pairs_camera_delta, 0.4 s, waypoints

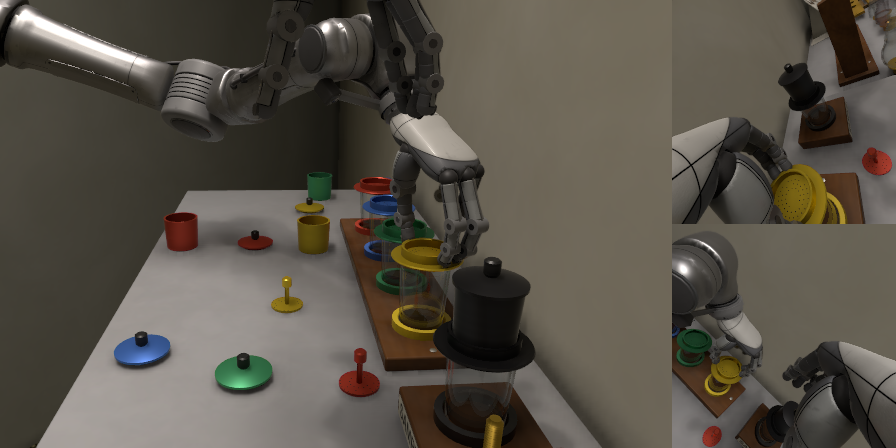R 3 -99 440, -2 95 32, 96 -8 28, 104, tips 9 -10 133, 25 112 135, 7 113 135, -11 113 131. L 104 21 622, -2 95 32, -60 -27 75, 53, tips 13 -15 134, 26 -84 135, 7 -84 135, -11 -46 60. Camera 344, 2 -95 -32

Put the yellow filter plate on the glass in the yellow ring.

R: position x=+0 y=+0 z=+0 rotation rx=-0.1 ry=+0.0 rz=+0.0 | L: position x=+1 y=+11 z=+5 grip=-15 thumb thumb_x=+1 thumb_y=-14 thumb_z=-2 index index_x=+0 index_y=+5 index_z=+0 middle middle_x=+0 middle_y=+7 middle_z=-1 ring ring_x=+0 ring_y=+0 ring_z=+0
